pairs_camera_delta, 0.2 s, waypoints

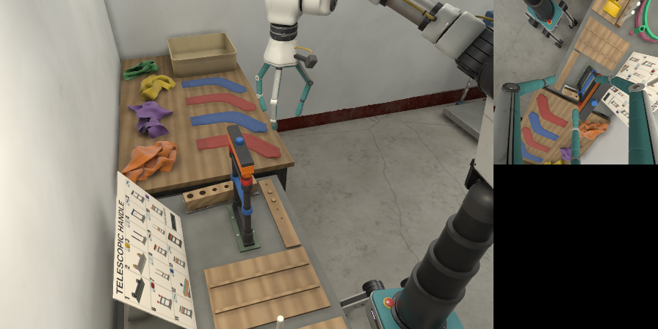R 83 -128 891, 1 76 66, -97 17 -18, 89, tips 0 -51 200, 44 26 200, -44 25 200. Base. Camera 951, -2 -76 -65

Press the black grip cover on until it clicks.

position x=+3 y=-2 z=-1 rotation rx=+0.0 ry=+0.1 rz=-0.1 grip=+1 thumb thumb_x=+0 thumb_y=+0 thumb_z=+0 index index_x=+0 index_y=+0 index_z=+0 middle middle_x=+0 middle_y=+0 middle_z=+0 | base forward=+0 left=+0 turn_left=+0.0
